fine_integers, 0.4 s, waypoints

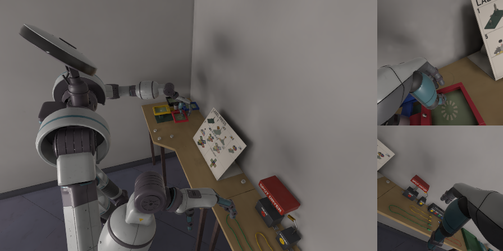R 396 -574 386, 27 -26 -93, 95 -11 30, 119, tips 21 -14 152, 30 130 154, 6 130 155. L 682 403 96, 0 -21 -98, -100 2 -1, 26, tips 21 -34 153, 34 -80 154, 9 -81 154. Base. Camera 200 -827 1019, 30 72 -62, 93 -36 3
39553,-57394,38587,20899,18040,465,11900,2132,-1361,15190,2994,12962,15359,574,13028,15451,68211,40336,9634,20844,-21382,2295,2575,2117,-3404,15260,3374,-7970,15424,880,-8069,15425,0,0,0

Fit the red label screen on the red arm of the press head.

39581,-57385,38658,20900,18040,464,11900,2124,-1353,15192,2996,12954,15362,572,13022,15453,68204,40326,10923,20934,-21448,2261,2770,2129,-3180,15279,3330,-7970,15418,903,-8008,15444,15,2,-5
